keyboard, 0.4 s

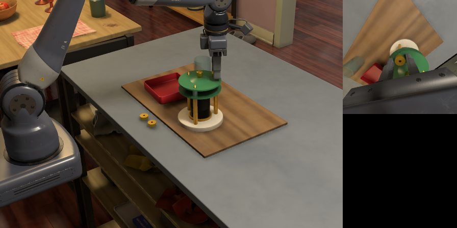R 101 677 1331, 0 100 -1, 2 -1 -100, 32. Base. Camera 842, -2 52 85, 100 4 0

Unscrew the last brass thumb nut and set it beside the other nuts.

> e48
